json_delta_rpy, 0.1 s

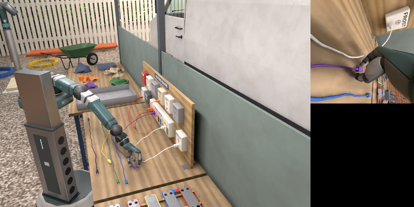R -164 -759 14, -47 -15 -87, 31 -95 0, 17, tips 15 25 124, 15 69 125, 6 44 74. Base. Camera -1245 -1406 964, 83 38 -40, 40 -92 -4

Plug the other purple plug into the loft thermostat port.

{"arm": {"grip": 0.06, "thumb": {"thumb_x": 0.0, "thumb_y": 0.9, "thumb_z": 0.0}, "middle": {"middle_x": 0.0, "middle_y": 0.0, "middle_z": -1.0}}}
